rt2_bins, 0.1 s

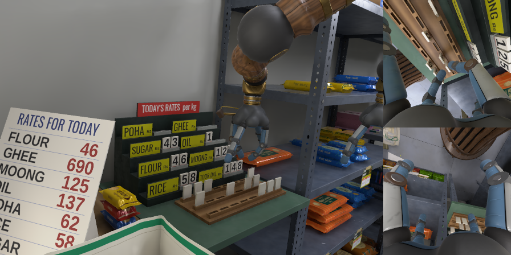R 399 79 181, 0 0 -100, 0 100 0, 195, tips 0 -110 179, 109 0 179, 0 109 179, -109 0 179. L 569 445 139, 0 0 -100, 71 71 0, 16, tips 0 18 179, 145 0 158, 0 -18 179, -146 0 157. Base. Camera -397 847 436, 96 -20 -20, -19 -98 7

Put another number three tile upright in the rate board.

0 128 128 128 128 128 128 0 128 128 128 128 128 128 128 128 128 128 128 128 124 126 117 129 128 113 235 128 128 128 128 128 128 128 128 128 128 128 128 128 128 128
